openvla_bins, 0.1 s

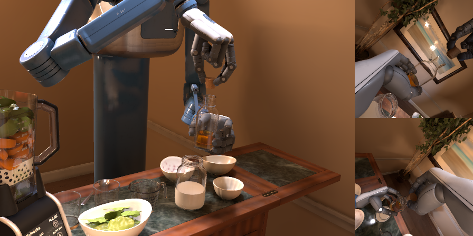R 98 -117 1123, -6 96 28, 94 15 -30, 22, tips 22 44 176, 34 86 178, 8 87 177, -14 61 80, -31 59 72. L 85 50 1167, -39 25 -89, -92 -16 36, 51, tips 22 -28 176, 29 -101 178, 5 -101 178, -18 -101 173, -33 -68 147. Camera 1551, 6 -96 -29

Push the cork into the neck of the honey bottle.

128 129 128 128 128 128 14 128 128 128 128 128 128 128 128 128 128 128 128 128 128 128 128 128 128 128 128 128 69 128 128 128 128 128 128 128 128 128 128 128 128 128 128 128
